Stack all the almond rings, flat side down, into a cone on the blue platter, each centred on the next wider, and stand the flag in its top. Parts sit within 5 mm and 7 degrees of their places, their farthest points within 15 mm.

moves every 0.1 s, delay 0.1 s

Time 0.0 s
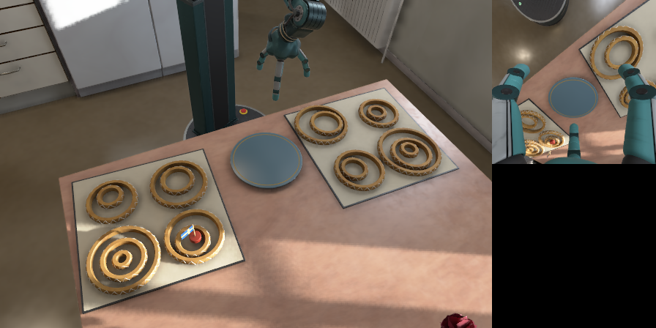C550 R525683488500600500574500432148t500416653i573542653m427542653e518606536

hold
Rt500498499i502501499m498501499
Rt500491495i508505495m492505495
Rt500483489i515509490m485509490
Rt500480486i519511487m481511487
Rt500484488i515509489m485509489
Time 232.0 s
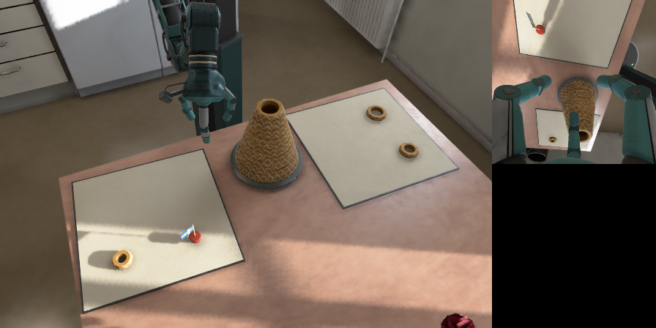C550 R476665421500600500501500600082t500450653i543525652m458524652e458656479

B500500499
B498500491
B494500475
B489500457
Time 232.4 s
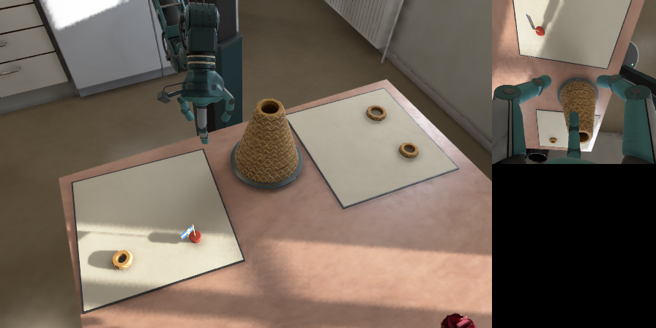C550 R475665421500600500502500600082t500450653i543525652m458524652e458656479

R499499501500501500500 B485501443
B483501434
B483501432
B484501435
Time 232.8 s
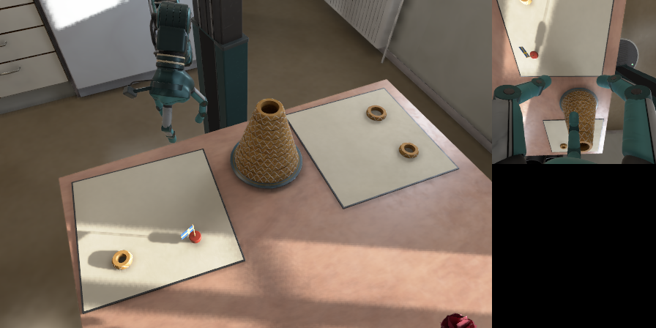C550 R456665422500600500520500598082t500450653i543525652m458524652e450656481

B486501444
B489501457
B494500474
R501501500 B497500490
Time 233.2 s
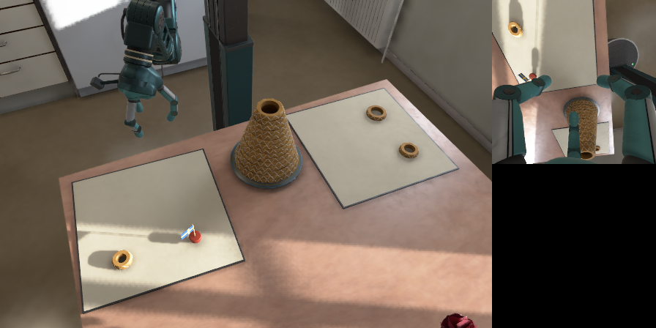C550 R439665425500600500535500594082t500450653i543525652m458524652e442656485

B494500499
B487500501
R502499500 B477500501
B469500501
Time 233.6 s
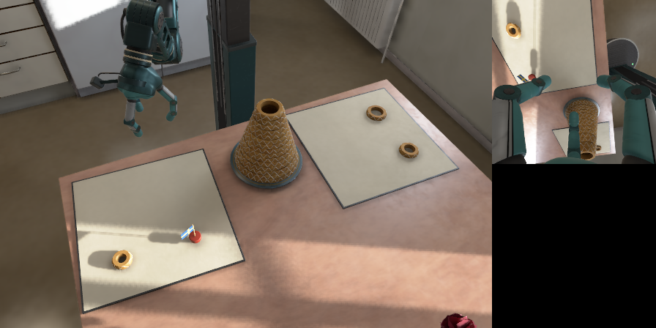C550 R441665426500600500536500593082t500450653i543525652m458524652e443656487

B460500500
B453500500
B447500500
B442500500
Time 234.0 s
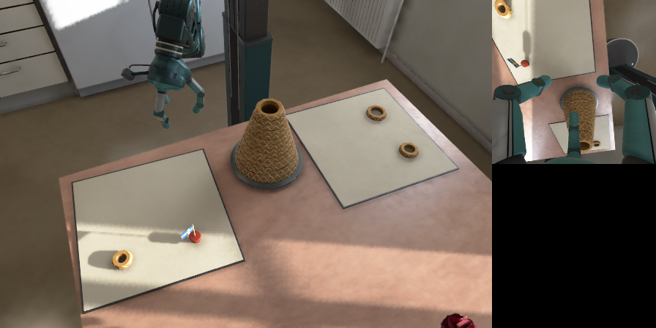C550 R458665433500600500536500593082t500450653i543525652m458524652e458656493

B437500499
B433500499
B430500499
B429500500
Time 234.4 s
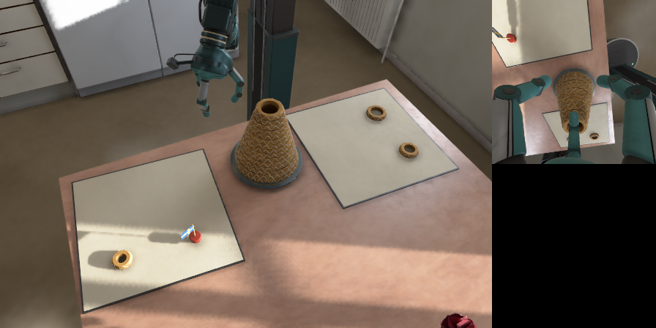C550 R483665444500600500536500593082t500450653i543525652m458524652e482656504

B428500500
B429500500
B431500499
B434500499
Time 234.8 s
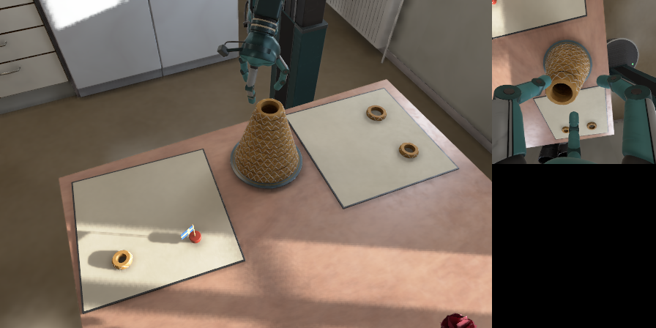C550 R511665457500600500536500593082t500450653i543525652m458524652e510656516

B437500499
B442500500
B448500500
B455500500
